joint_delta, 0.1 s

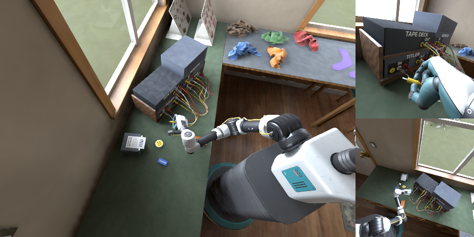R joints -3 30 98 -33 -99 122, 343 -555 105, 26 -49 -83, -48 -81 33, 2, tips 17 34 106, 19 56 108, 7 45 64, -10 43 57, -22 42 52. Torso joints 345. Base. Camera 541 -104 1054, -22 -43 -88, -92 40 3

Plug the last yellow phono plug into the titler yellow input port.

R576482378483472546499t501503499i501496498m500500500r500500499l501499500
